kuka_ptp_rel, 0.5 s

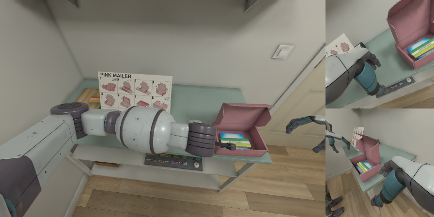R joints 43 71 -29 68 125 -82 -47, 563 -602 928, -35 45 -82, 79 62 0, 91, tips 21 2 154, 30 114 155, 5 114 155. L joints 79 22 -88 127 25 -105 97, 499 -96 925, 1 -2 -100, -100 -4 -1, 76, tips 21 -10 153, 30 -106 154, 6 -107 155. Torso joints 512. Base. Head 6 47. Camera 173 8 1483, 68 7 -73, 10 -99 0

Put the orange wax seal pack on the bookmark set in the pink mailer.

R: PTP_REL {A1 -0.05, A2 -0.16, A3 -0.11, A4 -0.21, A5 -0.10, A6 -0.03, A7 -0.09}
R: GRIP(91.3)
L: PTP_REL {A1 -0.27, A2 20.06, A3 0.88, A4 7.90, A5 0.01, A6 11.32, A7 -4.51}
L: GRIP(76.6)
SET_torso({t1 1.1})
